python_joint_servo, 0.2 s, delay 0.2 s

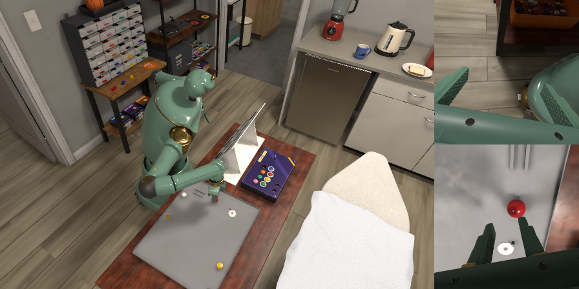R joints 98 109 -66 136 -118 113 1, 366 -437 797, 1 -1 -100, 18 98 -1, 36. L joints -63 28 31 129 109 -39 -79, 209 352 558, 49 -42 -77, -65 -76 0, 110. Torso joints 82. Base. Camera 403 -1207 1930, -4 71 -71, 100 8 3
right.servo_j([1.715, 1.894, -1.151, 2.368, -2.058, 1.974, 0.024])
right.gripper.move(0.036)
left.servo_j([-1.096, 0.493, 0.541, 2.243, 1.905, -0.673, -1.370])
left.gripper.move(0.110)
torso.move(0.082)
base.move(0.000, 0.000, 0.000)

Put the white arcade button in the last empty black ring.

right.servo_j([1.718, 1.967, -1.189, 2.395, -2.033, 1.928, 0.034])
